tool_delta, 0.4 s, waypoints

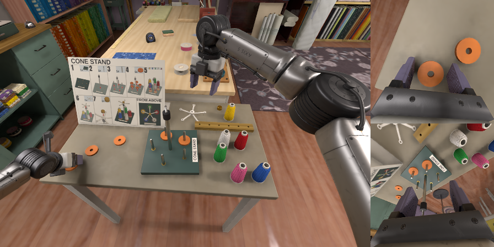R 64 327 480, -8 99 -12, 83 0 -56, 66. L -465 586 338, -10 85 52, 98 0 19, 66. Base. Head -20 47. Camera 606, 0 73 68, 100 0 0

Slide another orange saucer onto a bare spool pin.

L500500500500500499482 B500500500 E501500
